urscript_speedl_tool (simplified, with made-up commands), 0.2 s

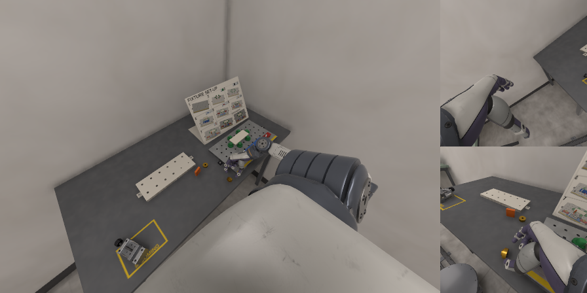R 60 668 381, -26 84 -48, -87 0 48, 25, tips 15 19 124, 15 75 125, 6 44 74, -10 40 66, -22 39 60. L -561 236 -238, 0 100 0, 71 0 -71, 96, tips 15 12 123, 21 -106 124, 4 -106 125, -13 -107 122, -28 -104 102. Base. Head -45 50. Camera 720, 0 77 64, 100 0 0

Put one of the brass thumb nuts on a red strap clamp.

right: speedl(in_tool([-0.013, -0.001, 0.022, 0.00, 0.00, 0.00]), a=5)
right: rq_move(188)
right: set_thumb([0.000, 0.000, 0.000])
right: set_index([0.000, 0.000, 0.000])
right: set_middle([0.000, 0.000, 0.000])
right: set_ring([0.000, 0.000, 0.000])
right: set_little([0.000, 0.000, 0.000])
left: speedl(in_tool([0.000, 0.000, 0.000, 0.00, 0.00, 0.00]), a=5)
left: rq_move(0)
left: set_thumb([0.000, 0.000, 0.000])
left: set_index([0.000, 0.000, 0.000])
left: set_middle([0.000, 0.000, 0.000])
left: set_ring([0.000, 0.000, 0.000])
left: set_little([0.000, 0.000, 0.000])
set_base([0.000, 0.000, 0.00])
set_head([0.00, 0.00])
